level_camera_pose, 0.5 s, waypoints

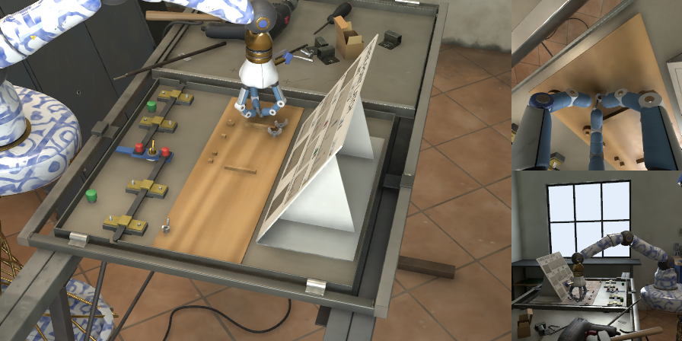R 19 1105 1672, 0 100 0, 21 0 -98, 17, tips 0 -17 133, 14 8 133, -14 8 132. Base. Camera 2024, 1 61 80, 100 -1 0
R505776668500600500521500402017t500500500i500500500m500500500 B500500500

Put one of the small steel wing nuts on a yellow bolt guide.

R504774668500600501521500402024t500497500i504502500m497502500
